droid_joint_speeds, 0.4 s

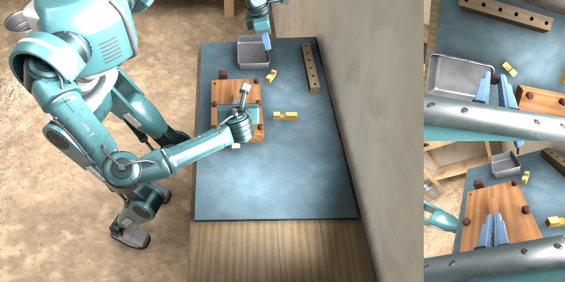R joints 63 28 -72 81 -56 66 -74, 453 25 891, -30 82 -48, 94 34 0, 3. L joints 86 60 -83 112 76 -89 71, 471 284 923, 24 8 -97, 34 -94 1, 15. Torso joints 341. Base. Camera 714 -782 1756, -25 58 -77, 94 34 -5

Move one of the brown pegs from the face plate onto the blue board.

[0.00, 0.00, 0.00, 0.00, 0.00, 0.00, 0.00, 0.94, -0.09, -0.03, 0.06, -0.90, 0.03, 0.25, -0.87, 0.93, 0.000, 0.000, 0.000, 0.000]
